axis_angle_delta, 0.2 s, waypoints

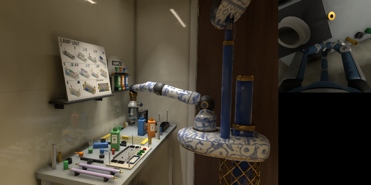R 649 -178 58, -5 18 -98, 76 65 8, 6, tips 0 -10 145, 10 6 145, -10 5 146. Base. Camera -37 1479 430, 35 -93 -8, -93 -36 0

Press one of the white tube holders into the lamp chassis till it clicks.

position: 0.0 -0.1 0.3; rotation: 0.92 0.40 0.01 0.1; gripper: 0.9; thumb: 0.0 1.7 -1.1; index: -2.3 -1.3 -1.7; middle: 2.3 -1.3 -1.7
base: 0.0 0.0 0.0
